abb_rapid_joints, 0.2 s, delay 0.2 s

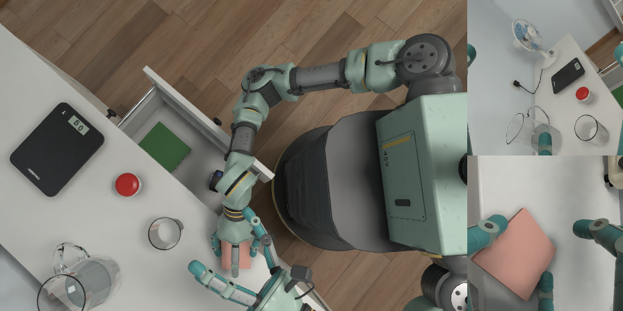R joints 54 11 -62 104 -136 73 -149, 449 174 264, 7 79 -60, 89 22 39, 78, tips 0 -51 147, 35 20 146, -42 26 147. L joints 79 52 -40 140 -141 73 -77, 471 105 607, 73 -67 -15, -68 -69 -26, 142, tips 0 82 147, 71 -41 147, -71 -41 147. Torso joints 277. Camera 430 21 1182, 1 -12 -99, -100 7 -1
T_ROB_R: MoveAbsJ [53.8,11.1,-61.6,103.7,-135.6,73.0,-149.0], vmax, fine, tool0;
T_ROB_R: g_MoveTo 78.1;
T_ROB_R: Set_thumb [0.0,-50.8,146.6];
T_ROB_R: Set_index [35.0,20.3,146.4];
T_ROB_R: Set_middle [-42.4,26.0,146.8];
T_ROB_L: MoveAbsJ [78.8,52.1,-40.0,140.0,-140.9,73.4,-77.0], vmax, fine, tool0;
T_ROB_L: g_MoveTo 142.1;
T_ROB_L: Set_thumb [0.0,82.0,146.6];
T_ROB_L: Set_index [71.1,-41.0,146.5];
T_ROB_L: Set_middle [-71.1,-41.0,146.5];
Set_torso [277.0];

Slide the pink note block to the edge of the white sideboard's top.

T_ROB_R: MoveAbsJ [52.3,15.9,-59.8,109.6,-138.1,74.7,-145.7], vmax, fine, tool0;
T_ROB_R: g_MoveTo 64.6;
T_ROB_R: Set_thumb [0.0,-48.8,146.5];
T_ROB_R: Set_index [36.9,21.8,146.2];
T_ROB_R: Set_middle [-38.0,20.2,146.6];
T_ROB_L: MoveAbsJ [78.8,52.3,-39.9,140.1,-140.7,73.3,-77.0], vmax, fine, tool0;
